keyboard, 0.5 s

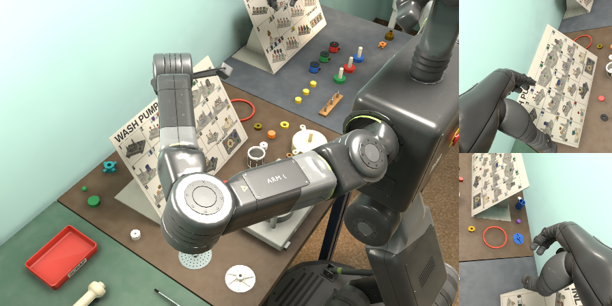R 173 773 1375, -1 100 0, -93 -1 -36, 42, tips 15 18 124, 23 76 125, 6 75 125, -10 40 66, -22 39 60. L -108 742 835, -1 100 0, 20 0 -98, 96, tips 15 12 123, 21 -106 124, 4 -106 125, -13 -107 122, -28 -104 102. Base. Camera 1927, 0 72 69, 100 -1 0

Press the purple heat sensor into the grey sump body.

R> a4 f1 l1 L> a4 f2 s1 B 57 69 14.4
